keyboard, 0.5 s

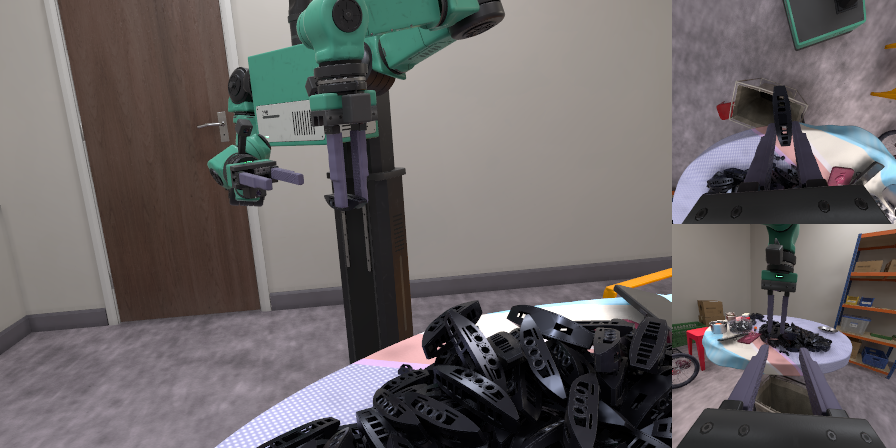R -97 103 840, 53 6 -84, -85 0 -53, 45. L 9 118 712, -1 100 0, 84 1 54, 22. Camera 296, -2 21 98, 100 10 0

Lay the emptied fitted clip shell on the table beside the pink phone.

R> a6 r1 w10 L> d89 f46 s43 x21
